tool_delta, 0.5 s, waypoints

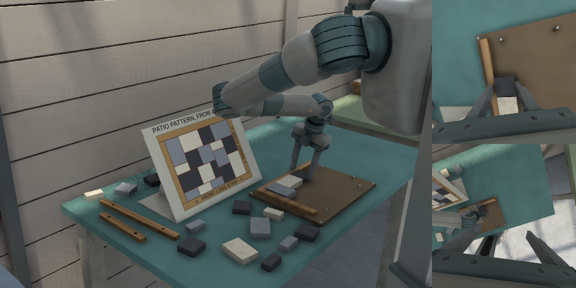R 497 270 1554, 0 100 0, 94 0 35, 128. L 312 705 1486, -14 98 12, 72 18 -67, 62. Base. Camera 1628, 0 38 93, 100 -1 0

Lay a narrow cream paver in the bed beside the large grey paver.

R501500500500500500500 L458492466500500500511 B500500500
